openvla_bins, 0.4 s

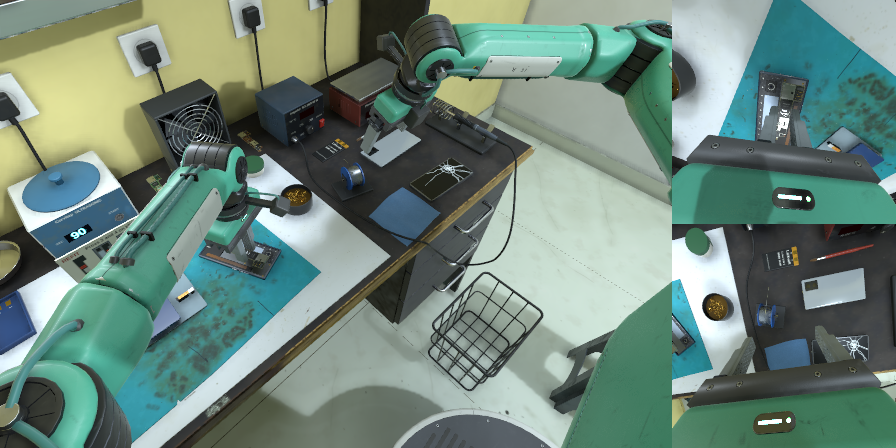R 96 -175 746, -22 39 89, 75 -52 42, 90. L -171 49 715, 2 63 78, -38 72 -58, 18. Base. Camera 621, -2 -63 -77

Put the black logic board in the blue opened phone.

128 128 128 128 128 128 208 128 137 136 128 127 127 35 128 128 128
